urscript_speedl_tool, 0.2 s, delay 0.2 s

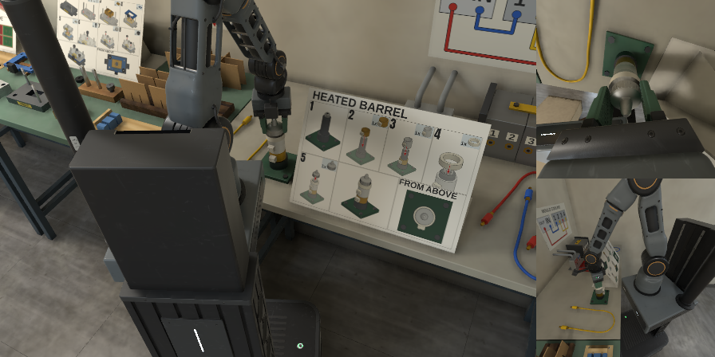R -59 802 1048, 1 100 0, 100 -1 -6, 43. Base. Camera 1769, -7 69 72, 100 10 0

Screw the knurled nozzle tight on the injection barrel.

speedl(in_tool([0.001, 0.004, 0.001, 0.03, 0.01, 2.19]), a=5)
rq_move(173)
set_base([0.000, 0.000, 0.00])
